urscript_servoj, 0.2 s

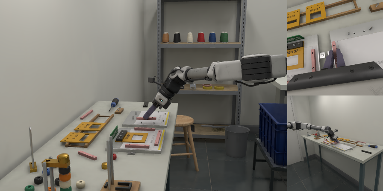R joints -53 89 101 82 125 58 -65, 939 184 49, 57 25 -78, 39 -92 -1, 11. Torso joints 674. Base. Camera 272 1334 425, 50 -84 -21, -86 -51 -1
servoj([-0.9261, 1.5506, 1.7581, 1.4242, 2.1816, 1.0203, -1.1339])
rq_move(230)
set_torso([0.674])
set_base([0.000, 0.000, 0.0000])

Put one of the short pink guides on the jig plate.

servoj([-0.9255, 1.5460, 1.7611, 1.4231, 2.1866, 1.0165, -1.1364])
rq_move(255)
set_base([0.000, 0.000, -0.0001])
